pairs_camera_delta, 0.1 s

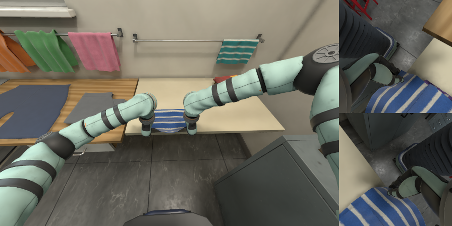R 95 75 575, -12 11 99, 14 99 -9, 0, tips 13 30 106, 17 41 105, 6 41 107. L -102 80 569, 4 10 99, 9 -99 9, 0, tips 13 -29 106, 19 -40 105, 4 -40 105. Base. Head -3 34. Camera 1271, 1 -67 -74

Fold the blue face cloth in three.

R: position x=+0 y=-5 z=+0 rotation rx=-6.0 ry=+0.7 rz=-0.7 thumb thumb_x=+3 thumb_y=+24 thumb_z=-10 index index_x=-1 index_y=-14 index_z=-6 middle middle_x=-2 middle_y=-9 middle_z=-5 | L: position x=+0 y=-5 z=-1 rotation rx=-5.5 ry=-0.4 rz=+0.3 thumb thumb_x=+2 thumb_y=-25 thumb_z=-10 index index_x=-3 index_y=+13 index_z=-6 middle middle_x=+0 middle_y=+5 middle_z=-3 | base forward=+0 left=+0 turn_left=+0.0
